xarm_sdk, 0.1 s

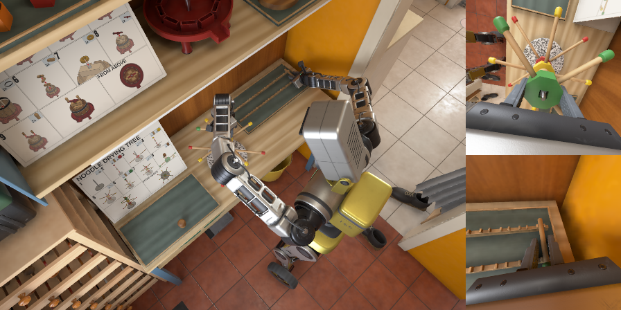R 553 -599 28, 72 -30 -62, -17 -95 26, 20. L 525 12 273, 0 -1 -100, 98 -21 0, 60. Base. Camera 41 527 1471, 29 -33 -90, -78 -62 -2
right.set_servo_cartesian([553.4, -599.1, 28.5, 157.6, -47.8, 6.7])
right.set_gripper_position(151)
left.set_servo_cartesian([525.5, 11.6, 273.0, 179.8, 0.3, 78.1])
left.set_gripper_position(460)
base.move(0.0, 0.0, 0.0)

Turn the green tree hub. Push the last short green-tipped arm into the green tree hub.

right.set_servo_cartesian([553.0, -599.1, 28.7, 157.5, -47.8, 6.6])
left.set_servo_cartesian([524.9, 12.4, 272.0, 179.8, 0.3, 78.1])
left.set_gripper_position(383)
